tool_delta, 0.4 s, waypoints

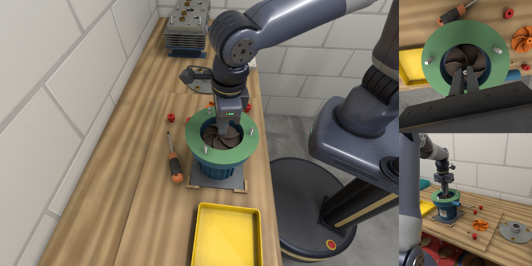R 54 396 332, -1 100 0, -4 0 100, 9. Base. Camera 596, 0 78 62, 100 0 0

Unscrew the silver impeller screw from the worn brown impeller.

R500500500500500536510
